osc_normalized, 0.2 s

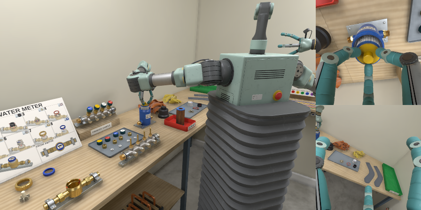R 304 -420 543, 76 65 -7, 65 -76 -1, 142, tips 0 -82 147, 71 41 147, -71 41 147. L 523 417 167, 0 0 -100, -85 53 0, 32, tips 0 24 146, 21 -12 146, -21 -12 146. Base. Camera -705 642 575, 92 -24 -33, -25 -97 0

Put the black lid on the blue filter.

[0.000, 0.000, 0.000, 0.000, 0.000, 0.000, -1.00, 0.000, 0.000, 0.000, 0.000, 0.000, 0.000, 0.000, 0.000, 0.000, 0.006, -0.011, 0.113, 0.000, 0.000, 0.000, 0.08, 0.000, 0.106, 0.000, 0.094, -0.048, 0.000, -0.093, -0.054, 0.000, 0.000, 0.000, 0.000]
